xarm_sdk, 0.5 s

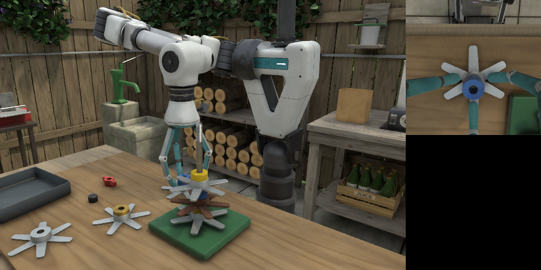R 416 -23 44, 0 0 -100, 42 91 0, 47, tips 0 -29 199, 27 15 199, -26 15 199. Base. Camera 873 512 376, -67 -68 -29, -71 70 -1
arm.set_servo_cartesian([416.1, -22.5, 44.1, -180.0, 0.2, 154.9])
arm.set_gripper_position(230)
arm.move_thumb(0.0, -29.5, 199.3)
arm.move_index(26.8, 15.4, 199.3)
arm.move_middle(-25.8, 15.0, 199.4)
base.move(0.0, 0.0, 0.0)

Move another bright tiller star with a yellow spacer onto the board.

arm.set_servo_cartesian([426.7, -5.2, 172.8, -179.9, 0.2, 154.9])
arm.set_gripper_position(241)
arm.move_thumb(0.0, -31.0, 199.5)
arm.move_index(27.5, 15.4, 199.5)
arm.move_middle(-26.8, 16.0, 199.4)
base.move(0.1, 0.0, 0.0)
